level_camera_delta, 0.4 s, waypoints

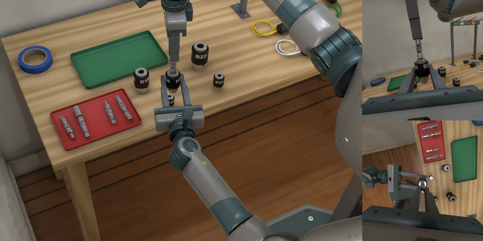R 10 950 993, 2 100 0, -12 0 99, 14. L 8 1056 998, -14 -1 99, 99 0 14, 42. Camera 1242, 2 78 63, 100 -3 0

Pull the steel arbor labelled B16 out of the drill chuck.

R500495500500500501486 L501492502501500500490
